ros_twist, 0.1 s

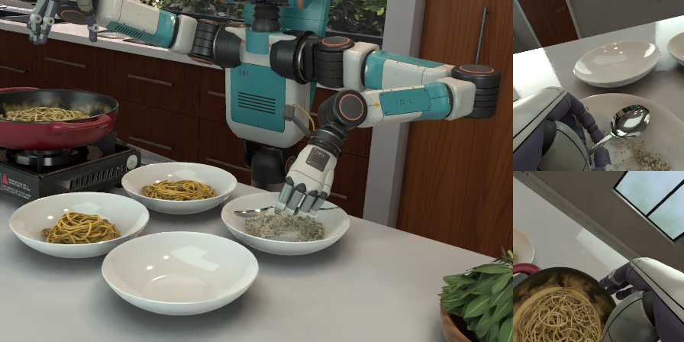R 559 -130 306, 0 0 -100, 99 -17 0, 93, tips 15 -10 122, 21 103 119, 4 105 123, -13 105 119, -28 101 98. L 516 362 53, 20 -34 -92, -90 -43 -4, 0, tips 18 -32 105, 20 -49 107, 6 -31 89, -8 -32 100, -18 -32 71. Camera 1412 923 490, -78 -53 -32, -58 81 5

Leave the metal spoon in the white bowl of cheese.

right_twist: {linear: {x: -0.001, y: -0.001, z: 0.000}, angular: {x: 0.00, y: 0.00, z: 0.00}}
right_gripper: {position: 0.093}
right_thumb: {thumb_x: 0.000, thumb_y: 0.000, thumb_z: 0.000}
right_index: {index_x: 0.000, index_y: 0.000, index_z: 0.000}
right_middle: {middle_x: 0.000, middle_y: 0.000, middle_z: 0.000}
right_ring: {ring_x: 0.000, ring_y: 0.000, ring_z: 0.000}
right_little: {little_x: 0.000, little_y: 0.000, little_z: 0.000}
left_twist: {linear: {x: 0.000, y: -0.001, z: 0.000}, angular: {x: 0.00, y: 0.00, z: 0.00}}
left_gripper: {position: 0.000}
left_thumb: {thumb_x: 0.000, thumb_y: 0.000, thumb_z: 0.000}
left_index: {index_x: 0.000, index_y: 0.000, index_z: 0.000}
left_middle: {middle_x: 0.000, middle_y: 0.000, middle_z: 0.000}
left_ring: {ring_x: 0.000, ring_y: 0.000, ring_z: 0.000}
left_little: {little_x: 0.000, little_y: 0.000, little_z: 0.000}
